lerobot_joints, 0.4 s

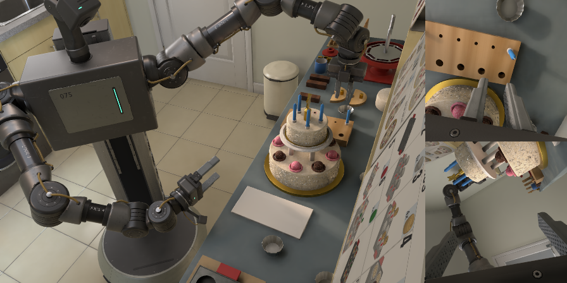R joints 68 -13 -111 66 25 40 -170, 364 320 961, -48 86 18, -36 0 -93, 110. L joints 6 121 -43 72 -66 40 26, 215 801 1013, 0 -1 -100, 65 76 -1, 23. Torso joints 673. Base. Camera 1135 226 1758, -74 10 -66, 22 97 -10
{"right_j1.pos": 68.4, "right_j2.pos": -13.4, "right_j3.pos": -110.7, "right_j4.pos": 65.5, "right_j5.pos": 25.4, "right_j6.pos": 39.8, "right_j7.pos": -169.9, "right_grip.pos": 100, "left_j1.pos": 6.4, "left_j2.pos": 120.8, "left_j3.pos": -43.1, "left_j4.pos": 71.9, "left_j5.pos": -65.6, "left_j6.pos": 40.3, "left_j7.pos": 26.1, "left_grip.pos": 21, "t1.pos": 673.1, "forward.pos": 0.0, "left.pos": 0.0, "turn_left.pos": 0.0}

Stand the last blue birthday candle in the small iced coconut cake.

{"right_j1.pos": 68.4, "right_j2.pos": -13.3, "right_j3.pos": -110.7, "right_j4.pos": 65.6, "right_j5.pos": 25.4, "right_j6.pos": 39.8, "right_j7.pos": -169.9, "right_grip.pos": 100, "left_j1.pos": -0.9, "left_j2.pos": 115.0, "left_j3.pos": -43.1, "left_j4.pos": 61.5, "left_j5.pos": -61.4, "left_j6.pos": 42.3, "left_j7.pos": 22.1, "left_grip.pos": 21, "t1.pos": 673.2, "forward.pos": -0.1, "left.pos": -0.1, "turn_left.pos": 0.0}
